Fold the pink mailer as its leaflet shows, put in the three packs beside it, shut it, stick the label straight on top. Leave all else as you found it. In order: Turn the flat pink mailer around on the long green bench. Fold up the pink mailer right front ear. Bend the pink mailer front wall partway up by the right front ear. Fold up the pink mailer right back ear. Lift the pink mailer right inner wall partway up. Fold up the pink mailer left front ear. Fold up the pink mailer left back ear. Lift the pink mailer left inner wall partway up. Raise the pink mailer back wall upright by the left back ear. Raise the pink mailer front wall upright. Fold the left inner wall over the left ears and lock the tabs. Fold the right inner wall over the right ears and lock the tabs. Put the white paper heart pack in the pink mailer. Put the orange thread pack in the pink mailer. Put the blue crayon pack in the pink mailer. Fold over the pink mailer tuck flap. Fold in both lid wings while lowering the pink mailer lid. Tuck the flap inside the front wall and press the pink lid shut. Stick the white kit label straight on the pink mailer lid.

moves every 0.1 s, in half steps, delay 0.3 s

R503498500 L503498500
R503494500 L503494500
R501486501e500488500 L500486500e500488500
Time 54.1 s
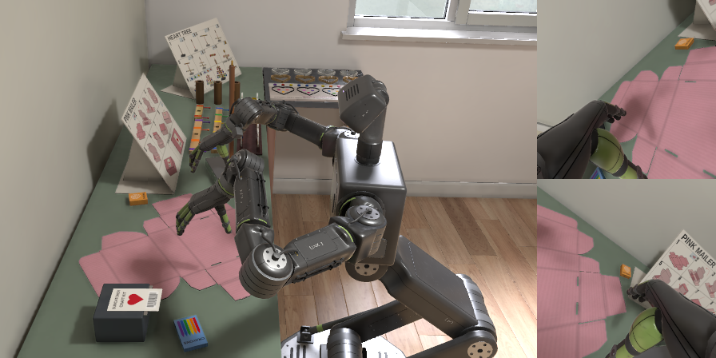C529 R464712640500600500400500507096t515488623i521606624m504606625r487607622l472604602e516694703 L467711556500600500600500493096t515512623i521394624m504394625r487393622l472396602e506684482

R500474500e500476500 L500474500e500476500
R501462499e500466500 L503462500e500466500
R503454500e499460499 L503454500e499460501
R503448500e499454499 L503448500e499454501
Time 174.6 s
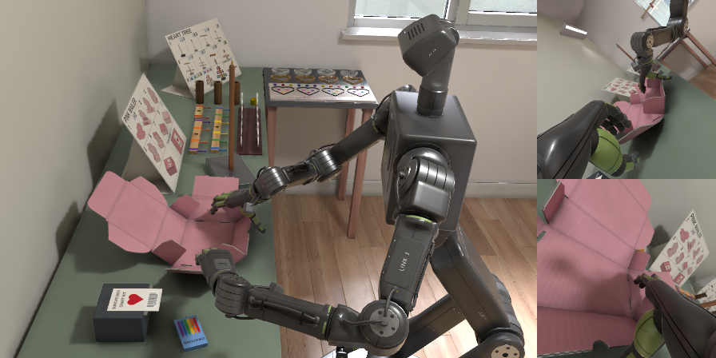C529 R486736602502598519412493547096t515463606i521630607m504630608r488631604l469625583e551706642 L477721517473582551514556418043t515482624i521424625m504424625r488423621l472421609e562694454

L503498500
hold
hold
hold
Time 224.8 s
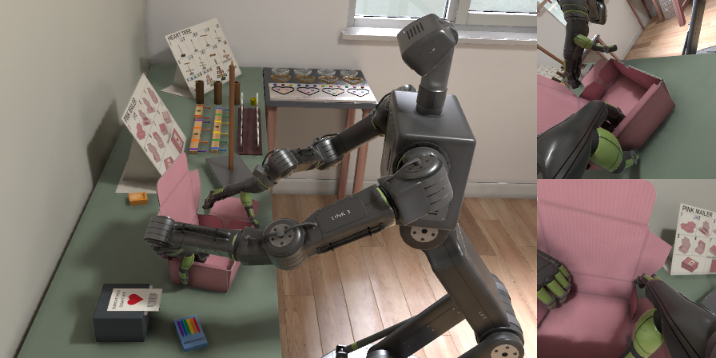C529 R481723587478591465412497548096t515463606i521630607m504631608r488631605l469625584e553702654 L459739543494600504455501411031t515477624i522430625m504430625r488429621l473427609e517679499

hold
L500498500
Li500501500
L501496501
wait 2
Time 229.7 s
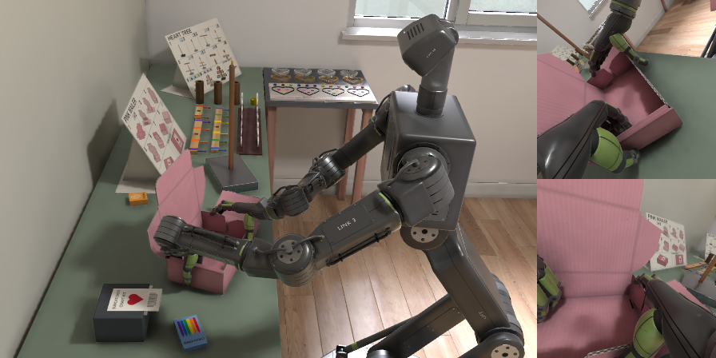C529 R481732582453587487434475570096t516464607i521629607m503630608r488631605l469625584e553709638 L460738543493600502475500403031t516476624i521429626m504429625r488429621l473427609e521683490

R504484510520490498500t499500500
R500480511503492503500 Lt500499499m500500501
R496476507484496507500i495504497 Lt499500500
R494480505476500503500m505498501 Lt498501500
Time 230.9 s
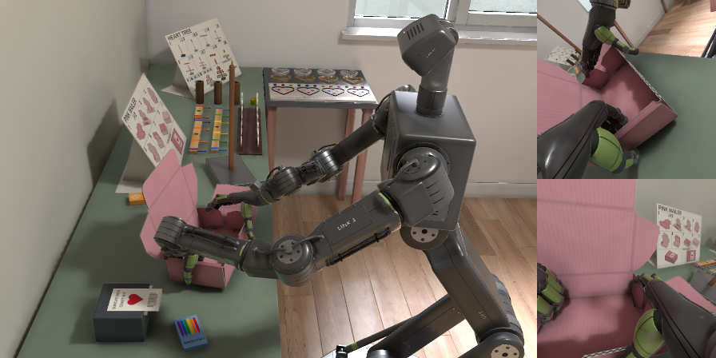C529 R480727583465589472427493568096t515464606i523631607m504632607r488631605l469625584e552707644 L460738543493600502475500403031t515477624i521430625m504430625r488429621l473427609e521683490

R503496500i491503496m505495502 Lm499501500
hold
hold
Ri491504496
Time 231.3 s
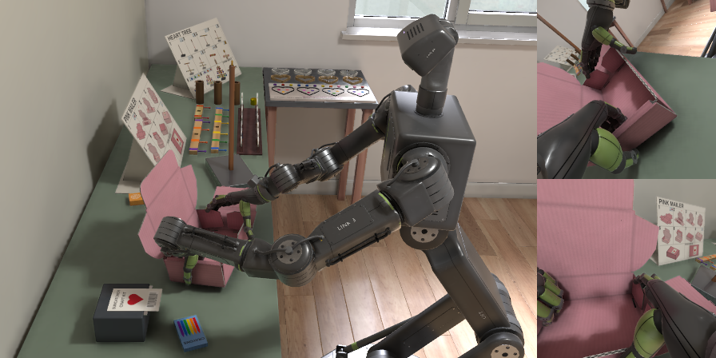C529 R480727583466589470427495568096t515464606i522629607m504631608r488631605l469625584e552706644 L460739543493600502475500403031t515477624i521430625m504430625r488429621l473427609e521683490

Lm501500500
Rt501500500
Lm501499500
hold
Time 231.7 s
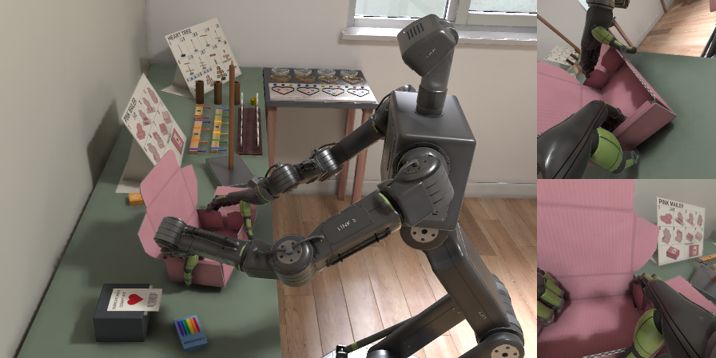C529 R480727583466589470427495568096t515464606i521629607m503631608r488631605l469625584e552707644 L460739543493600502475500403031t515477624i521430625m503431625r488429621l473427609e521683490

Rm507495502
Ri491505496
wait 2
R503500503504502504500m507495503
R504504504510502510500
R507510507512502513500 L503500500
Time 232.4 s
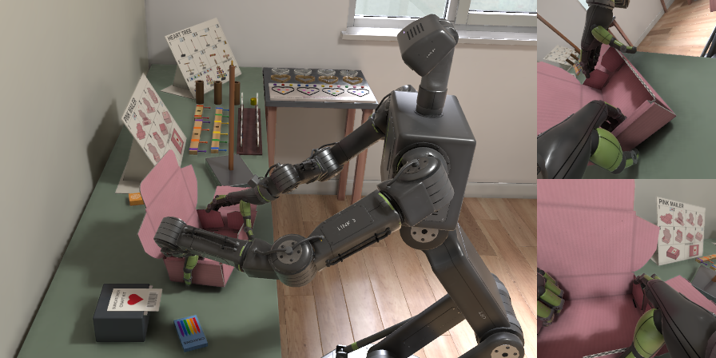C529 R480727583466589470427494568096t515464606i521629608m503631608r488631605l469625584e552707644 L460739543493600502475500403032t515477624i521430625m504430625r488429621l473427609e521683490

R510514510514502515500t500500499 L503502500
R510516510514500515500i491505495m508495502
R508514512512498513500
R505508509510498510500t500501501 L501498501
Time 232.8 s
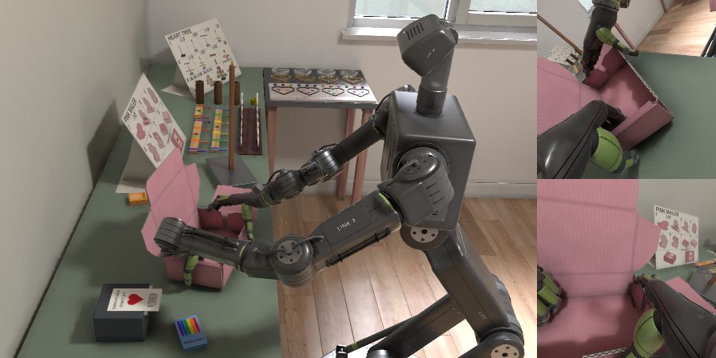C529 R481729585457588479428481567096t515463606i521629608m503631609r488631605l470625584e553708645 L460739543493600502475500403032t515477624i521430626m504429626r488429621l473427609e521683490

R504502504i490505494
hold
R501498501500502500500m508495501
Li500501499m499501500
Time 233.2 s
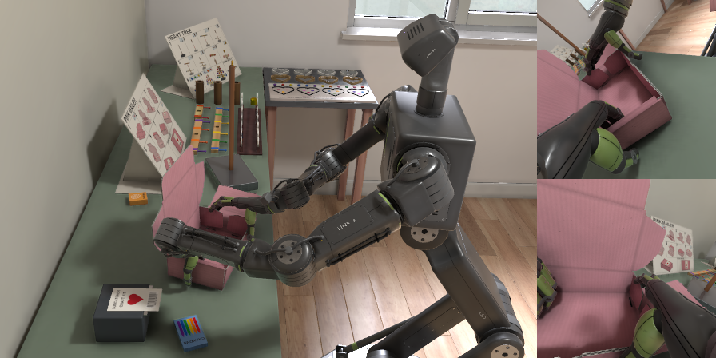C529 R481731586453587483428474564096t515463605i521630607m504630609r488631605l470625584e555708646 L460739543493600502475500403032t515477624i521430626m504429625r488429621l473427609e521683491

R500496503i491505495 L503502500
Rt499501501 L503506500
R498496504 L503510500
R494496505m508495501 L501514501
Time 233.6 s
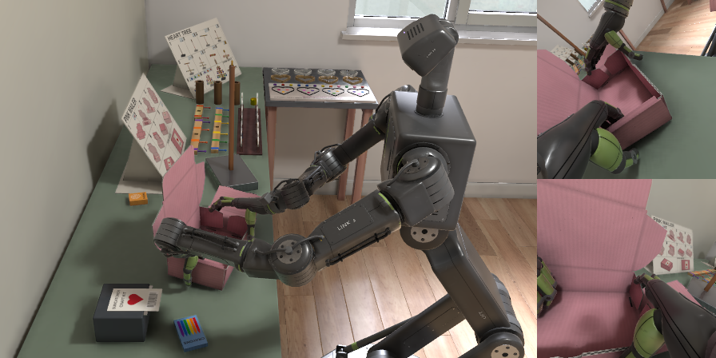C529 R481731586454587483428475564096t515463606i521630607m504630608r488631605l470625584e555708646 L460740543493600502475500403032t515477624i521430625m504429625r488429621l473427609e521683491

R494496505t499501501 L500516500
R496496504 L501516499i500500501m501501500
R496496504 L501516499m501500500
Ri498501499m501500500
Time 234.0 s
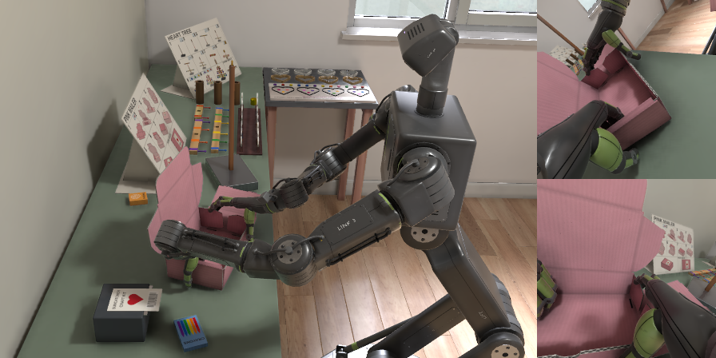C529 R480731586455587482428476565096t516464606i521629608m504629609r488631605l470625584e555708646 L460741543493600502475501403031t515477624i521431624m503430625r488429621l473427609e521684492

Ri502498502m498502500 Li499498501
Rt500500499i503498502 Li499497501
Ri503498502m498502500 Li500496502
hold
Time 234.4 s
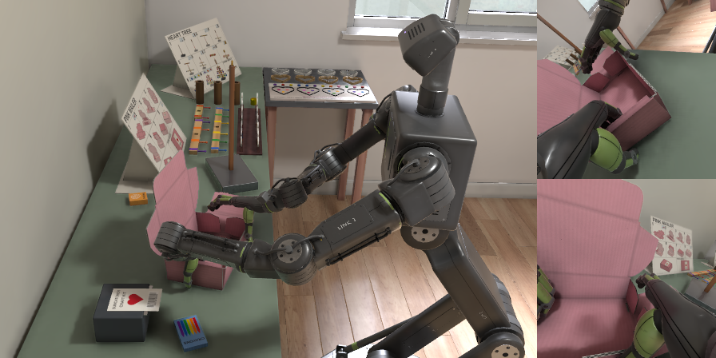C529 R480731587453587483429474565096t515464607i518632605m506628608r488631605l470625584e554708646 L460742543494600502475501403030t515477624i521432624m504430625r488429621l473427609e521684492

Li500495502
hold
Rt501500501 Li500494501
hold
Li500493501
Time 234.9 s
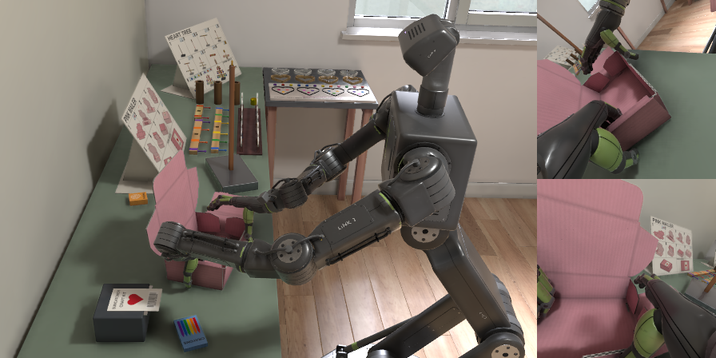C529 R480731587453587483429474565096t515464606i521630607m504630608r488631605l470625584e554708646 L460742543494600503475501403031t515477624i521432625m504430625r488429621l473427609e521684492

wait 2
R498498504500496500500 Li500493501
R495500510499490499500
R495500518497484497500 Li500492501
R495500521496482496500t499500500
R497500517496486496500 Li500493502
R495500510496492496500
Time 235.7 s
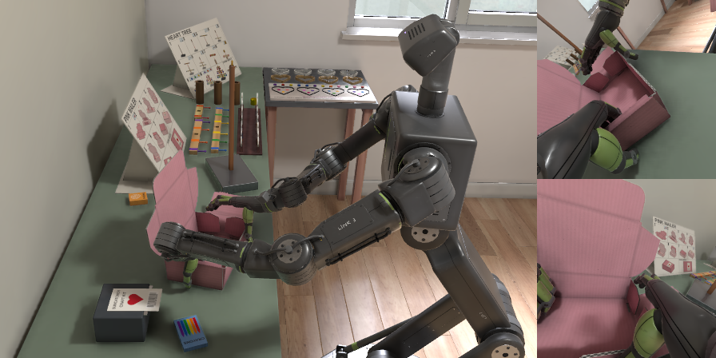C529 R479731588455587480425475561096t516464606i521630607m504630608r488631605l470625584e555707650 L460742543494600503475501403031t515477624i521430625m504430625r488429621l473427609e521684492

Rt499500499e495490513
R500498503
Li501494501
hold
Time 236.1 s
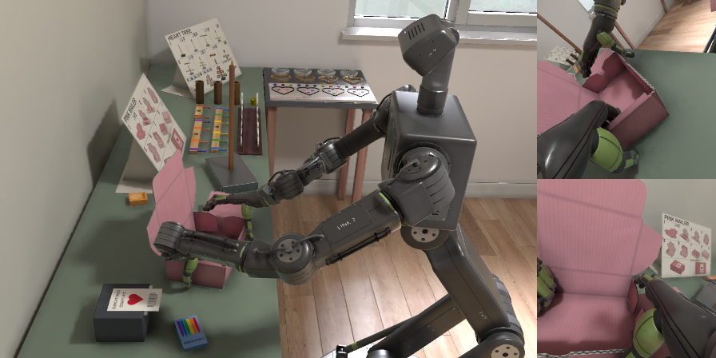C529 R478732590460588474419479555096t515464606i521630607m504630608r488631605l470625584e556705655 L459742543493600503475501403032t515477624i520429626m504430625r488429621l473427609e521684492

Li501495501m499500500
R499494501497500494500t500500501
R496490501493500490500
R493488501491500487500t501500501
R491490503492498486500 Lm501500500
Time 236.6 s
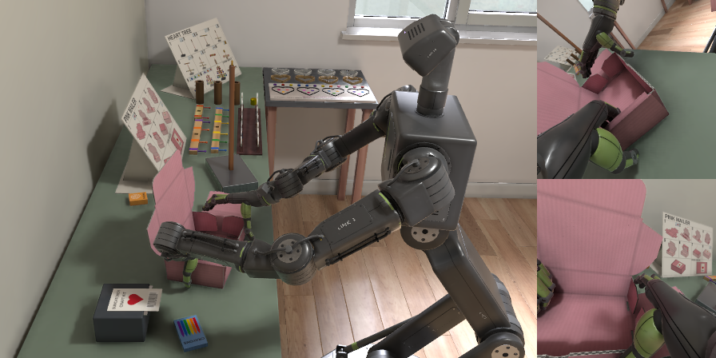C529 R478731591460588474419480555096t515463605i521630607m504630608r488631605l470625584e555704655 L459742543493600503475501403032t515477624i521429626m504429625r488429621l473427609e521684492

R493494504493498487500
R497500503493498490500
R501506501493498493500t500501500 Li501496501
R504508502495496494500
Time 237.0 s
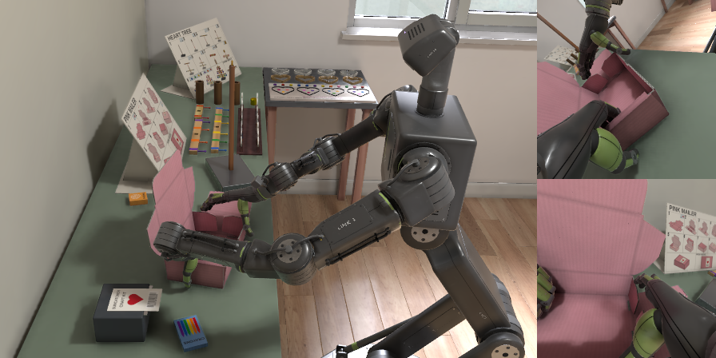C529 R477730591469590468417491556096t515463606i521630607m504630608r488631605l470625584e554702656 L459742543493600503475501403032t515477624i521429626m504429625r488429621l473427609e521684492

R507510502497496494500i500499500
R507510502497498494500
R504510502497498494500i498496502
Rt500499500i497495504
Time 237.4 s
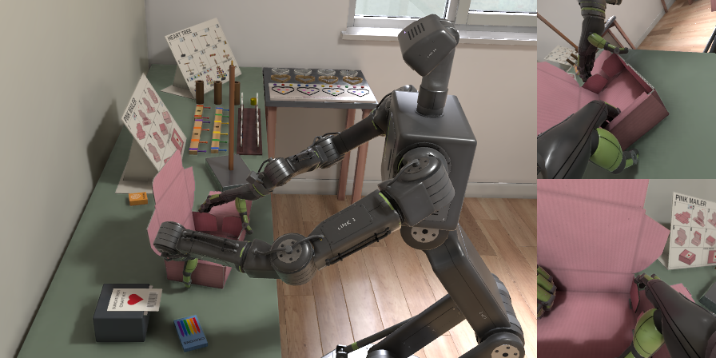C529 R477730591474590464416497554096t515464606i522632605m504630608r488631605l470625584e554702657 L459742543493600503475501403032t515477624i521429626m504429625r488429621l473427609e521684492

Ri496494505
Ri496493505 Li501496500
Ri496492505
R507512499499500493500
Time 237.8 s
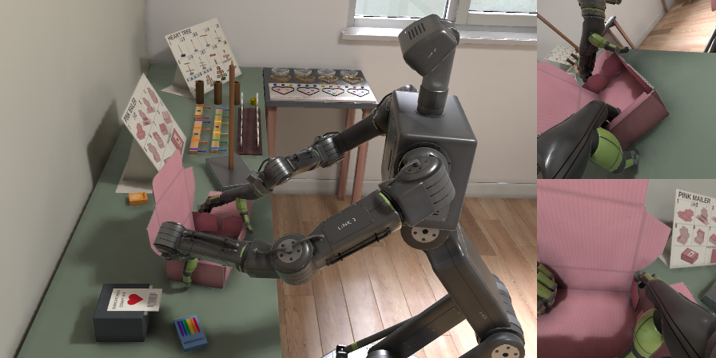C529 R478731591475589463415498553096t515463606i523633604m504630608r488631605l470625584e554702657 L459742543493600503475501403032t515477624i521429626m504429625r488429621l473427609e521684492

R511514498497500491500i495492506 Li501497501
R514516498497500494500i495492506
R514520498500500497500
R514524498501500499500i495490506
R511524498500500500500i494490506
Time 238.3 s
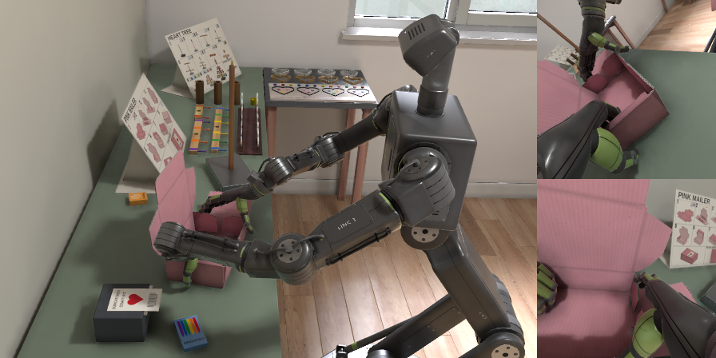C529 R478731591475590463415499553096t515463606i523632605m504630608r488631605l470625584e555702657 L459742543493600503475501403032t515477624i521429625m504429625r488429621l473427609e521684492

R509522497500500500500 Li500497501
R507520499500500497500i494489507
R507518499 Li500498502
Ri494488508
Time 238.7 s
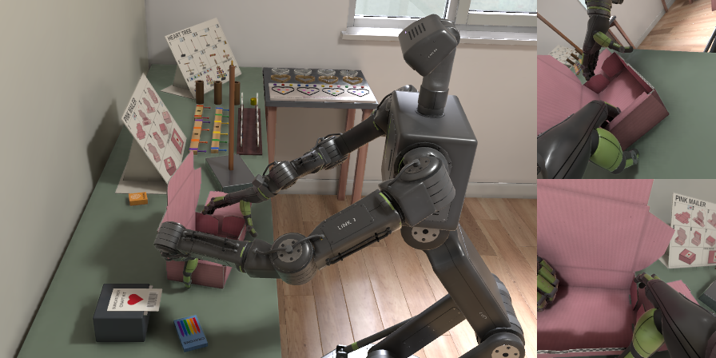C529 R480733591470589465416492553096t515463606i522632605m504630608r488631605l470625584e557704657 L459742543493600503475501403032t515477624i521429625m504429625r488429621l473427609e521684492

Ri494487508
Li501497501
R504516499i493486509
R504516496499504493500i493485509 Li501497500
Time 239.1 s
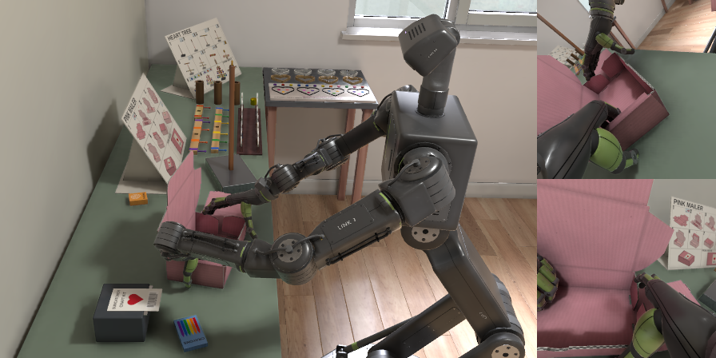C529 R480733591469589466416491553096t515463606i522632605m504630608r488631605l470625584e557704657 L460741543493600503475501403032t515477624i521430626m504429625r488429621l473427609e521684492

R502518493502510493500
R502520490500514492500i494485508
R500520489500516492500 Li501497500
R500520489503516492500i494485508
R500520489503518492500t499501500i494485508e484504463
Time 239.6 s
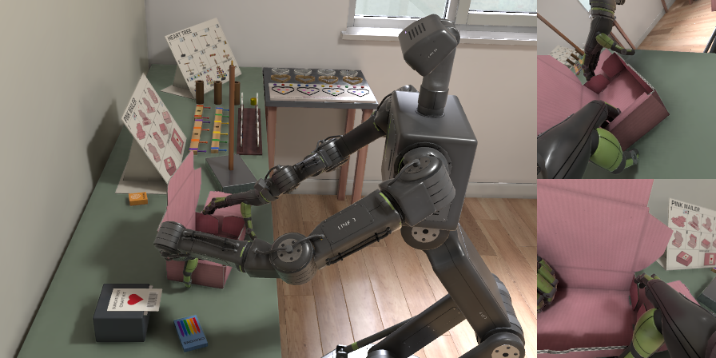C529 R479733590467589469418489557096t515463606i521631606m504630608r488631605l470625584e556705654 L459742543493600503475501403032t515477624i521430625m504429625r488429621l473427609e521684492

R499520487502518490500i494484508
R499520487500518489500
R500518489499514490500t502500500
R503518492499512490500i493484509 Li501498501
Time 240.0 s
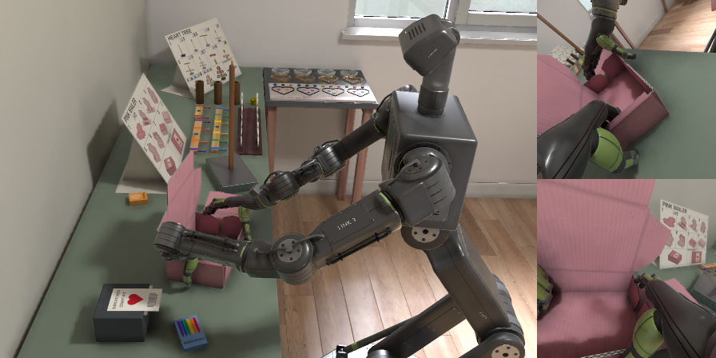C529 R478733588463590476426487566096t513463606i522631606m504630608r488631605l470625584e553706647 L459742543493600503475501403032t515477624i521429625m504429625r488429621l473427609e521684492

Rt503500501
Rt504500501
Rt504500500i493483509 Li501498502
hold
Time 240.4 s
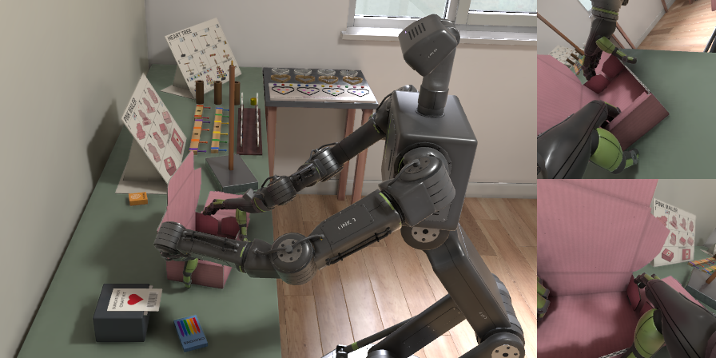C529 R477734587463591482432486572096t513464606i522631606m504630608r488631605l470625584e551706642 L459742543493600503475501403032t515477624i521429625m504429625r488429621l473427609e521684492

Ri493482510 L504508499
L503502497
Ri493481510 L501494499
R506516497 L496490504499498501500i500498500
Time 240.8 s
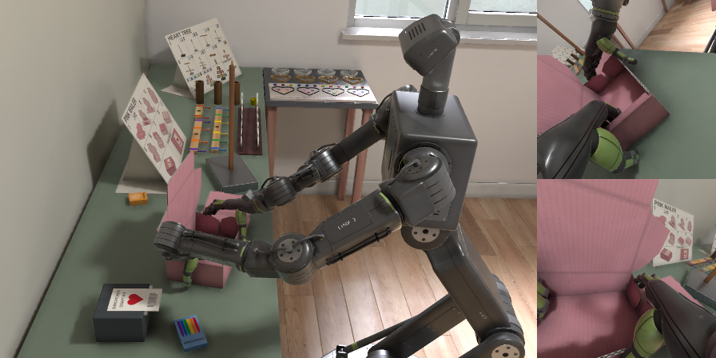C529 R477734587463591482432486572096t515463606i522631606m504630608r488631605l470625584e551706642 L459741543493600503475501403032t515477624i521430626m504429625r488429621l473427609e521684492

L490486507500496500500i499500499
Rt501501501 L490486507500496500500i499502499
Ri493481510 L493488504m499501500
Rt500501501 L497492503m499502500
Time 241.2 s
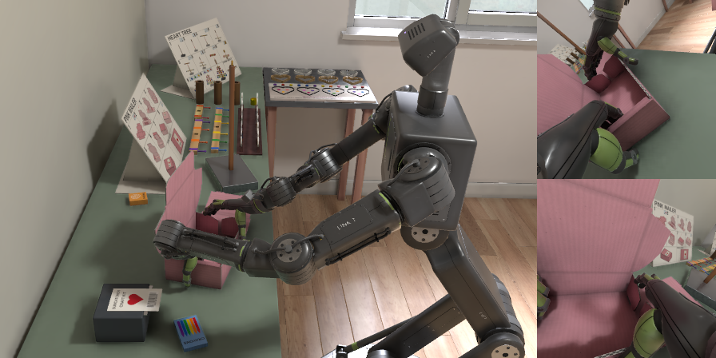C529 R477734586462591482432486572096t517463606i521630606m504630608r488631605l470625584e551706642 L458740544494600502477500403034t515477624i522427626m504429626r488429621l473427609e520683493

Rt499501501
Lt500499500i500504499r500501500l500501500
Lt500495500i500507499m500501499r500504500l500505500
Rt499501501 Li500502500
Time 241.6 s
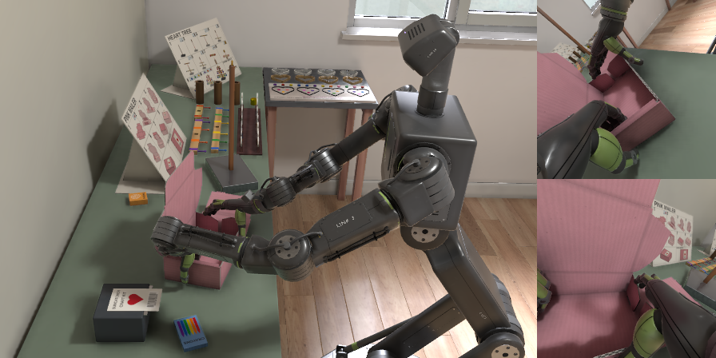C529 R477734586462591483432486572096t516463606i521630607m504630608r488631605l470625584e551706642 L457739544493600502478500403033t515477624i521429626m503429626r488429621l473427609e520682493

Lt500495500r500504500l500505500
Rt499501500 L501500501t500495500r500504500l500505500
Rt499501500 Lt500496500r499500500l500505500
Rt499501500 Lt500496500l500505500
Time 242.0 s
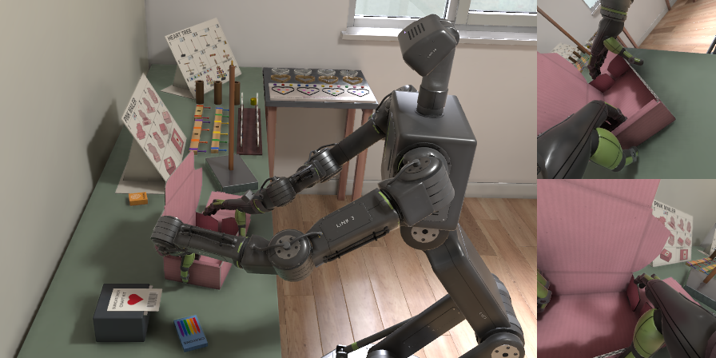C529 R477733586462591483432486572096t516464607i521630607m504630608r488631605l470625584e551706642 L457739544493600502478500403026t515472624i521431626m504430625r488433621l473432609e520682493

L501498501t500496500r500499500l500505500
Lt500495498i500505499r500501500l500498500
Lt501488496i500509498m501503500
Lt502480493i499512497m501505499r500503499
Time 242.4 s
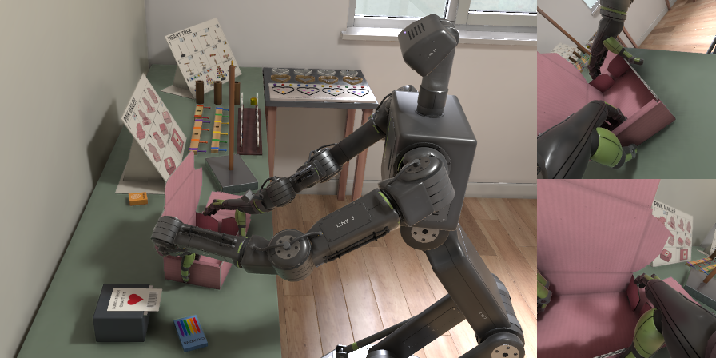C529 R477733586462591483432486572096t515463606i521630607m504630608r488631605l470624584e551706641 L457739544493600502478500403023t515469625i521431626m504430625r487433622l472438610e520682494

Lt502481493i499511497
L501498504t502482494m500504499l500501500
L501498507500500500500i500508497
L503498509t502486495
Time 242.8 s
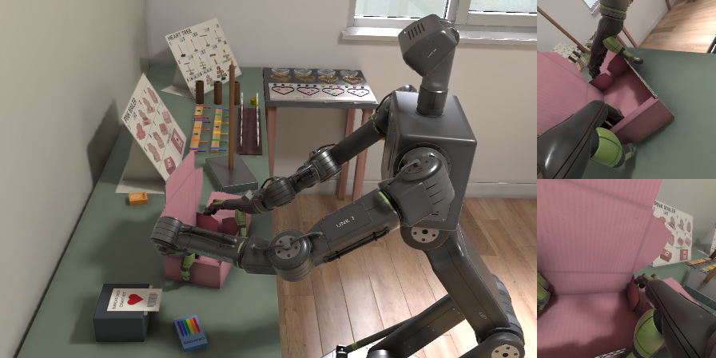C529 R477733586462591483432486572096t514464606i520630607m504630608r488631605l470624584e551706642 L457739543493600501478500402010t515462623i521438624m504434624r487435621l473435609e520682493

Li500509498m500502500l500502500
Rt502501502i495481510 L504498507
Lt502486495
Lt502485494i500509497m500502499l500502500
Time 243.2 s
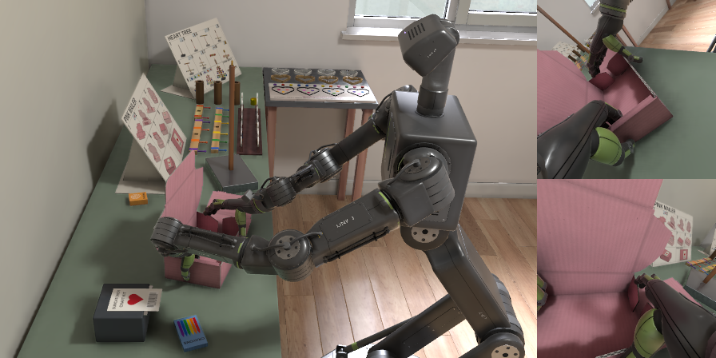C529 R477733586462591483432486572096t514464606i520630607m504630608r488631605l470624584e551706642 L457739543493600501478500402008t515460623i521438624m504436624r487436621l473436609e520682494

hold
Rt502500500i495481509 Lt502484494
L503498509
Rt503500499
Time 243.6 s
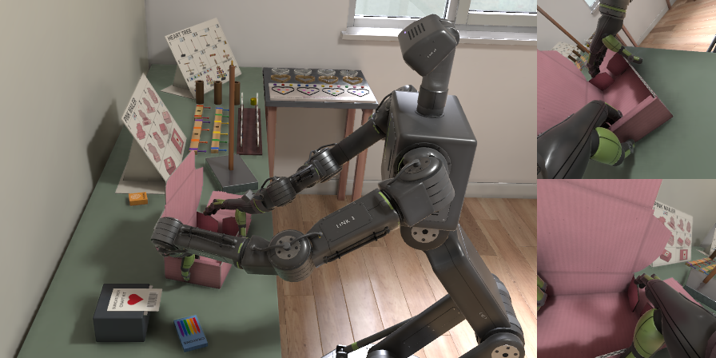C529 R477733586462591483432485572096t514464607i520630607m504630608r488631605l470624584e551706642 L457739543493600501478500402007t515460623i521439625m504438624r487436621l473439609e520682494

Ri495482509 Lt502485494
Lm500502500
Ri496482509 L501498507499502496500
L500498506499504490500
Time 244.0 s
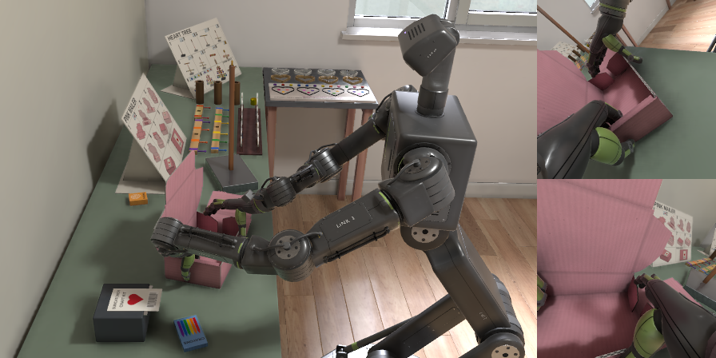C529 R477733586462591483432485572096t515463606i520629607m504630608r488631605l470624584e551706642 L457739543493600501478500402006t515460623i521440625m504438623r487436621l473439609e520682494

L500498506499506487500
Ri495483509 L501498504498506489500i499509497m500502499l500501499
R506510500496502493500 L503496506497504491500
R506500500496502496500 Lt502486495l500501500
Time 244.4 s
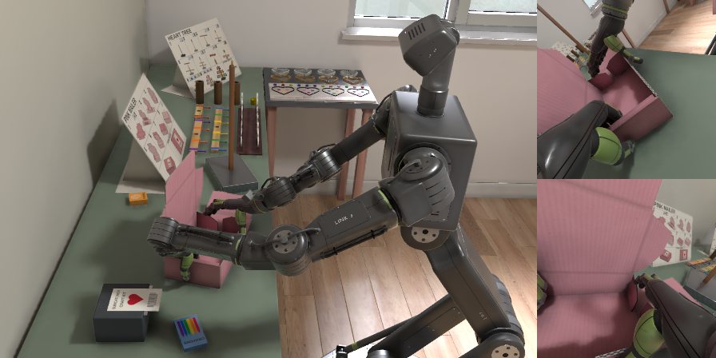C529 R477733587462591483432485572096t515463605i521629607m504630608r488631605l470624584e551706642 L457740543499600500476500403005t515460623i521440625m504439624r487436621l473439609e517680499

R508480500497500497500i495484508
R511458500499500499500
R513444496500494500500i498494503e484482507 Li500510497m500502499
R510442490501486501500t499500500i503510495e481478512 Lm500503499
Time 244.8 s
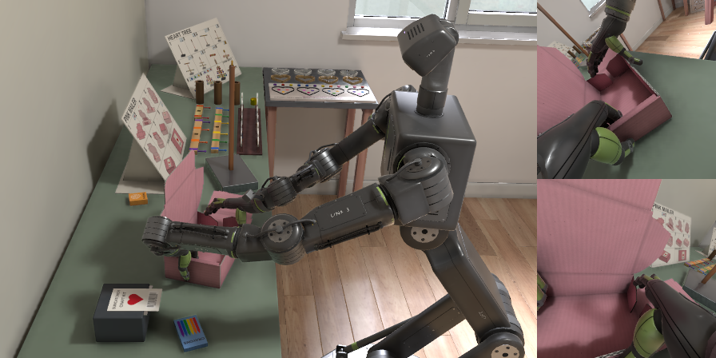C529 R477731587461591483432485572096t516464606i518620613m504630608r488631605l470624584e551706642 L457740544502600499474500403004t515459622i521439625m504439623r487436621l473439609e516678502

R507454488506478503500i504515492
R505470485508472503500t498499500i504514493 Li499511496l500502499
R501478483508468503500i502507496
R501480483507466504500i501503498
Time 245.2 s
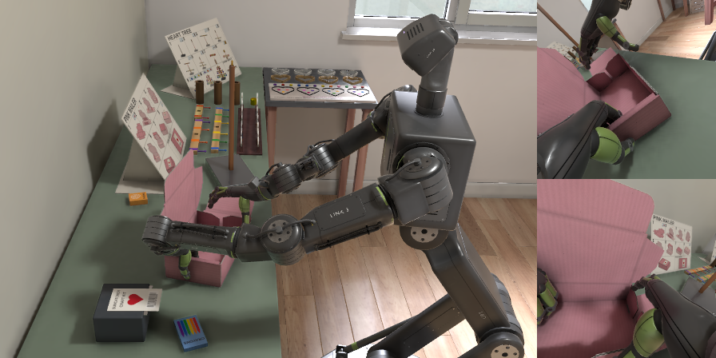C529 R479721585462591482426482565096t516464606i519622611m504630608r488631605l470624584e547702644 L457739544502600499474500403004t516458622i521439625m504438624r487436621l473440609e516679502

R501478483507468504500
R502478482507470504500
R500484486507474504500e492480518
R500488489506480503500 L503498500
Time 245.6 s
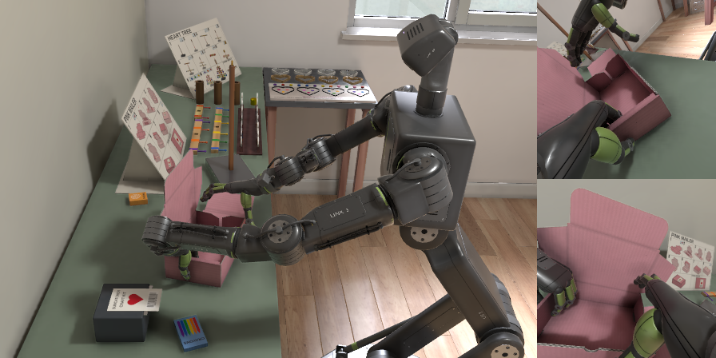C529 R479716581465591479413477544096t515463606i521630607m504630608r488631605l470624584e546699648 L457739544503600499474500403004t515458622i520439625m504439623r487436621l473440609e516679502

R502492496 Lt501488496
R503496500500496500500
hold
hold
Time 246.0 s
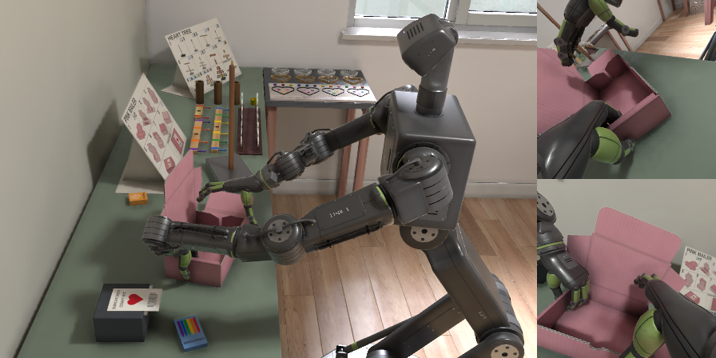C529 R479714578466591477408473530096t515463606i521630607m504630608r488631605l470624584e545696651 L457740544503600499474500403004t515458623i520439625m504439623r487436621l473440609e516678502

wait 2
Rt500501500i500499501m500499500
Rt500504505i498494506m500486506r500493504l500500501
Rt503512511i496486512m500445503r499463510l501484514 Li500512496m500504498
Rt500518514i495483513m501422480r501422492l505442519
Rt500520512i496481511m502433465r502420463l509420494
